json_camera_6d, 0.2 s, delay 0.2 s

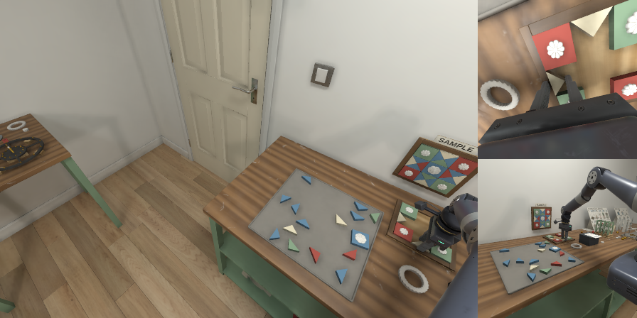R 654 300 755, 0 71 70, 63 -55 55, 33. Base. Camera 771, 0 -72 -70
{"arm": {"position": [0.654, 0.300, 0.755], "rotation": [-0.777, -0.439, 0.451, 0.629, -0.545, 0.554], "gripper": 0.033}, "base": [0.000, 0.000, 0.000]}

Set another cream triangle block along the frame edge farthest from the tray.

{"arm": {"position": [0.626, 0.271, 0.741], "rotation": [-0.749, -0.470, 0.466, 0.662, -0.527, 0.533], "gripper": 0.040}, "base": [0.000, 0.000, 0.000]}
